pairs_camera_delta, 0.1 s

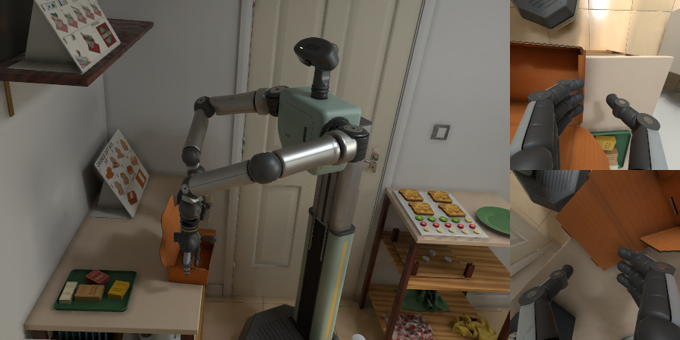R -263 224 1947, -8 90 44, -59 31 -74, 68, tips 0 -43 145, 23 42 146, 0 42 147, -23 42 147. L -237 344 1581, -8 92 38, -3 38 -92, 34, tips 0 27 145, 23 -25 146, 0 -25 146, -23 -25 147. Base. Camera 1972, 8 -89 -44

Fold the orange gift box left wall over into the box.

R: position x=+0 y=+1 z=-2 grip=+1 thumb thumb_x=+0 thumb_y=+0 thumb_z=+0 index index_x=+0 index_y=+1 index_z=+0 middle middle_x=+0 middle_y=+0 middle_z=+0 ring ring_x=+0 ring_y=+0 ring_z=+0 | L: position x=+0 y=+0 z=-1 grip=-1 thumb thumb_x=+0 thumb_y=+0 thumb_z=+0 index index_x=+0 index_y=+0 index_z=+0 middle middle_x=+0 middle_y=+0 middle_z=+0 ring ring_x=+0 ring_y=+0 ring_z=+0 | base forward=+0 left=+0 turn_left=+0.0
